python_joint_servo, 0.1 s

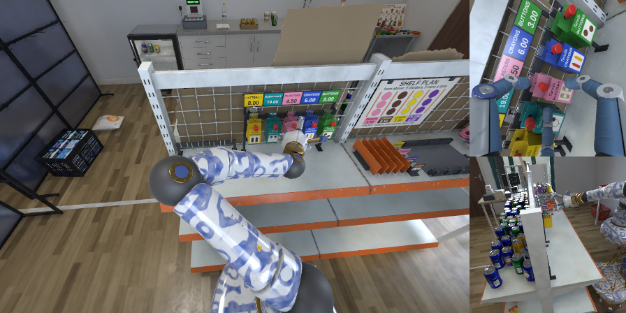R joints -59 60 -89 140 161 49 74, 563 -162 209, 87 -42 -25, -21 14 -97, 62, tips 0 -40 141, 34 19 141, -33 19 141. Torso joints 557. Base. Camera 19 142 681, 68 -8 -73, -11 -99 0
arm.servo_j([-1.026, 1.048, -1.562, 2.444, 2.803, 0.857, 1.293])
arm.gripper.move(0.062)
arm.move_thumb(0.000, -0.040, 0.141)
arm.move_index(0.034, 0.019, 0.141)
arm.move_middle(-0.033, 0.019, 0.141)
torso.move(0.557)
base.move(0.000, 0.000, 0.000)

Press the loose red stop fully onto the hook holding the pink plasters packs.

arm.servo_j([-0.990, 1.029, -1.599, 2.525, 2.762, 0.969, 1.266])
arm.gripper.move(0.065)
arm.move_thumb(0.000, -0.042, 0.144)
arm.move_index(0.035, 0.020, 0.143)
arm.move_middle(-0.035, 0.020, 0.142)
